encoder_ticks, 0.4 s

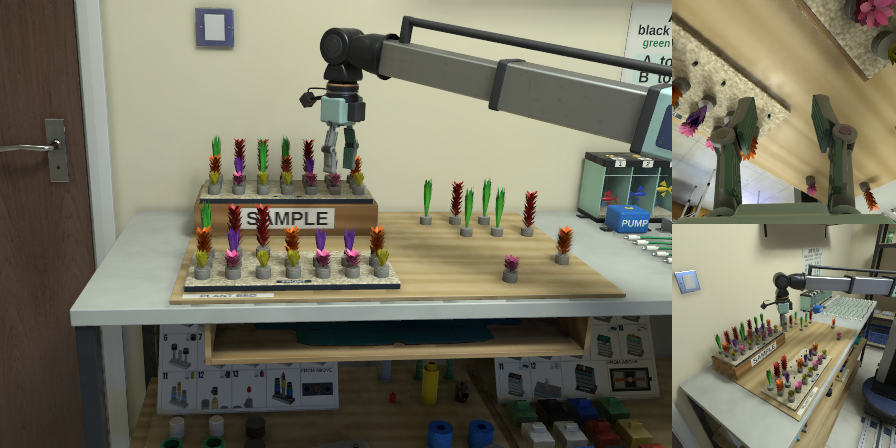R joints 43 98 208 208 0 -98 2, 683 -595 180, 1 0 -100, -70 -71 0, 49. Torso joints 658. Base. Camera 836 690 445, -11 -95 -29, -99 11 3
2540,3161,208,208,2051,937,2065,49,658,0,0,2048

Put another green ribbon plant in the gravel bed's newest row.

2634,3159,198,199,2049,939,1972,49,658,0,0,2048
